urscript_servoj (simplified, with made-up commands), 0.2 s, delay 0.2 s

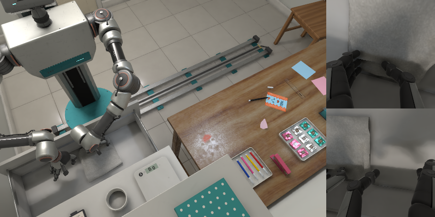R joints 80 48 -105 118 73 -66 156, 522 -215 660, 2 12 -99, 13 -99 -11, 83, tips 0 -11 145, 23 100 132, 0 89 139, -23 99 132. L joints 83 -4 -116 68 -88 70 -8, 489 -63 619, -1 10 -99, 16 -98 -10, 48, tips 0 11 144, 23 -55 147, 0 -55 147, -23 -55 147. Torso joints 535. Base. Camera 1050 30 1857, -42 25 -87, 51 86 1
right: servoj([1.3917, 0.8324, -1.8381, 2.0561, 1.2797, -1.1600, 2.7242])
right: rq_move(88)
right: set_thumb([0.000, -0.011, 0.145])
right: set_index([0.023, 0.100, 0.132])
right: set_middle([0.000, 0.089, 0.139])
right: set_ring([-0.023, 0.099, 0.132])
left: servoj([1.4543, -0.0704, -2.0248, 1.1830, -1.5273, 1.2168, -0.1379])
left: rq_move(158)
left: set_thumb([0.000, 0.011, 0.144])
left: set_index([0.023, -0.055, 0.147])
left: set_middle([0.000, -0.055, 0.147])
left: set_ring([-0.023, -0.055, 0.147])
set_torso([0.535])
set_base([0.000, 0.000, 0.0000])

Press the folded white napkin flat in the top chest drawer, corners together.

right: servoj([1.3914, 0.8320, -1.8380, 2.0547, 1.2804, -1.1597, 2.7232])
right: rq_move(87)
right: set_index([0.023, 0.102, 0.129])
left: servoj([1.4499, -0.0718, -2.0278, 1.1778, -1.5281, 1.2169, -0.1401])
left: rq_move(139)
left: set_thumb([0.000, 0.013, 0.145])
left: set_index([0.023, -0.062, 0.147])
left: set_middle([0.000, -0.062, 0.147])
left: set_ring([-0.023, -0.062, 0.147])
